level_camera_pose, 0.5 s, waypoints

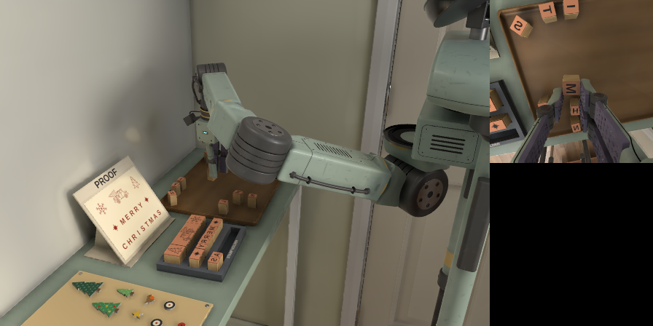R -72 534 1117, 2 100 7, 47 -7 88, 21. Base. Camera 633, 0 42 91, 100 0 0
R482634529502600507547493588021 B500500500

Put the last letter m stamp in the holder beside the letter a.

R486634491493599511447487584000
